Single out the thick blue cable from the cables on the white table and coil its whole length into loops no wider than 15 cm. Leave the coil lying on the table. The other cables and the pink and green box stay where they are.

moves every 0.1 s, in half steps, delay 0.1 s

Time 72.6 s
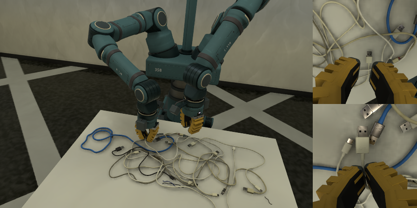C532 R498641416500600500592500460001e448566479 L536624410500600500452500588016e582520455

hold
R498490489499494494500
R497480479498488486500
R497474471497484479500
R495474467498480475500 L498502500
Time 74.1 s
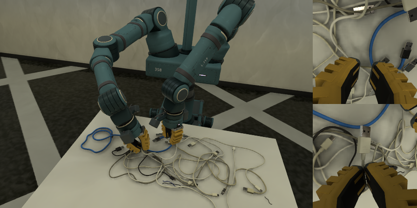C532 R494635395547588498588453494001e454580478 L519637410501600500448500585016e568533451

R502500500 L490508500
hold
L500500500
hold
hold
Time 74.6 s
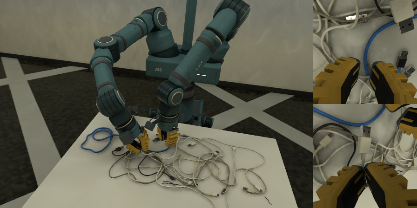C532 R494635394548588497588452495001e454580477 L516639410501600500448500585016e565535451

hold
hold
L498524500
L496546499
L494552499500502500500
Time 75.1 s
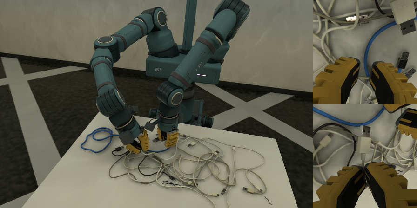C532 R494635394547588497588452495001e454580477 L516641410501600500448500585016e565537451

L494542499
L498526502
L500512500500500502484
L500506498
L500508498
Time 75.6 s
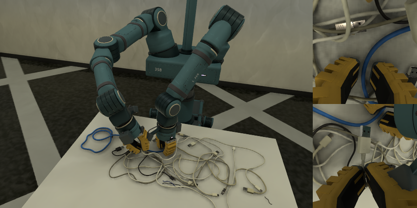C532 R494635394547588497588452495001e454580477 L515650410500600500448500586016e562544449

hold
L500508500
hold
hold
hold
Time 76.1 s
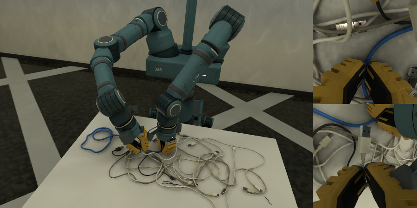C532 R494635394547588497588452495001e454580477 L515650410500600500448500586000e562544449

L493494503500500498500
L489478508
L484460512
L481446515500498500500
L479444519500494500500
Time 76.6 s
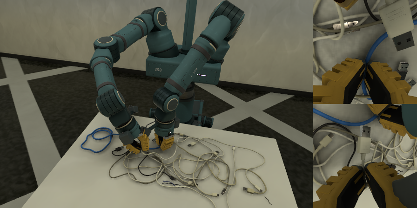C532 R494635394547588497588452495001e454580477 L513644411500600500448500586000e562540450

L480444521500492500500e502460514
L481446527500492500500
L485450530500490500500
L486456534500486500500
L490466539502482500500
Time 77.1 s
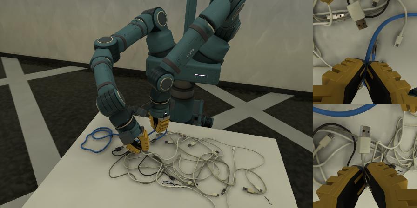C532 R494635394547588497588452495001e454580477 L508630419500600499441501581000e561528455

L495476542502480500500
L497484540500480500500
L498490534500484500500
L500492526500488498500
L500496514
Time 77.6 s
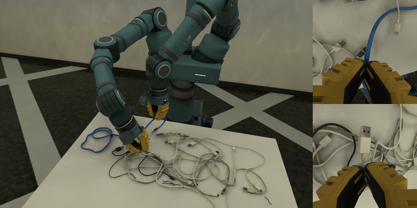C532 R494635394547588497588452495001e454580477 L507624430500600500428501569000e559518462

L499500504502498500500
hold
L500500498
hold
hold
